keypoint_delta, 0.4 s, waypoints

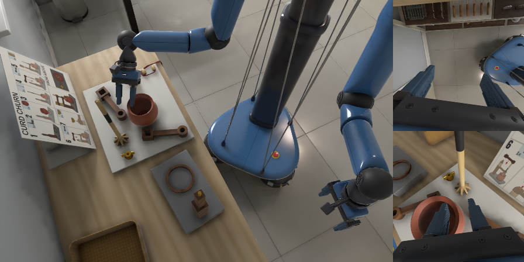R -284 918 570, -13 71 -70, -99 -5 14, 40. L 392 873 157, -6 99 -9, -21 7 97, 94. Base. Camera 1054, -1 90 44, 100 2 0

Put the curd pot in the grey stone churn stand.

R501529499509501502509501496 L500500500 B500500500
